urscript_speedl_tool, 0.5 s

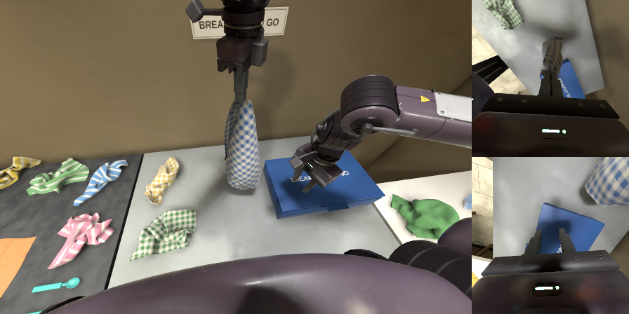R 202 436 238, -7 100 -3, -51 -1 86, 35. L 11 204 338, 0 100 -1, 42 1 91, 2. Base. Head -8 52. Camera 669, 0 79 61, 100 0 0

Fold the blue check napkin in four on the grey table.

speedl(in_tool([0.005, 0.016, 0.016, 0.02, -0.12, -0.15]), a=5) # right
rq_move(173) # right
speedl(in_tool([0.001, -0.027, 0.057, -0.01, -0.01, 0.37]), a=5) # left
rq_move(246) # left
set_base([0.000, 0.000, 0.000])
set_head([0.00, 0.00])
